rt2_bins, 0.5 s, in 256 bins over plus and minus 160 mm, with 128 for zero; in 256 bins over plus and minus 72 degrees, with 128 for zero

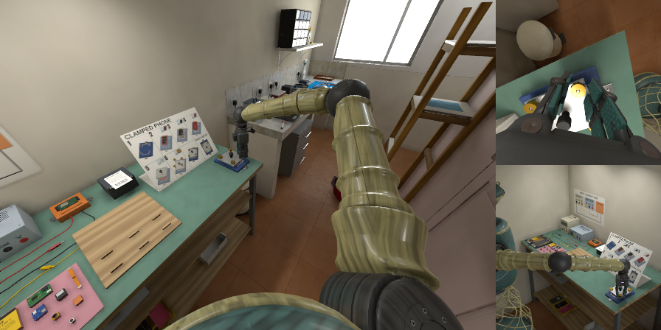R 857 -448 57, 0 0 -100, -96 27 0, 33. Base. Camera 124 -45 635, 67 -40 -62, -51 -86 0

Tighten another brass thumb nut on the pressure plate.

0 128 128 140 128 128 128 179 128 128 128
